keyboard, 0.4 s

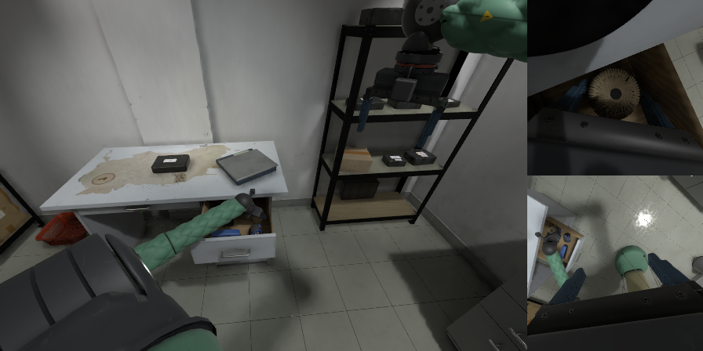R 272 192 424, 0 100 0, 77 0 -64, 110. L -39 836 803, 27 85 46, 86 0 -50, 90. Camera 876, 0 58 81, 100 0 0

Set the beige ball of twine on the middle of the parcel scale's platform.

L> w1 x40
